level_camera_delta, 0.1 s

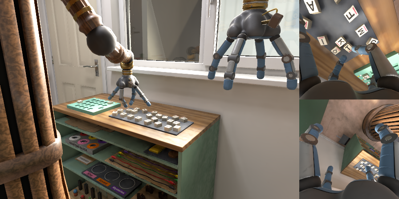R 274 99 577, 0 100 0, -69 0 73, 195, tips 0 -110 179, 109 0 179, 0 109 179, -109 0 179. L -134 354 1197, -1 100 0, -50 0 -87, 31, tips 0 25 179, 146 0 158, 0 -25 178, -146 0 158. Base. Camera 419, 0 26 96, 100 1 0

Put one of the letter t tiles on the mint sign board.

R500500500 L501507499500501499501t500500500i499500501m500500500r501500500 B500500500
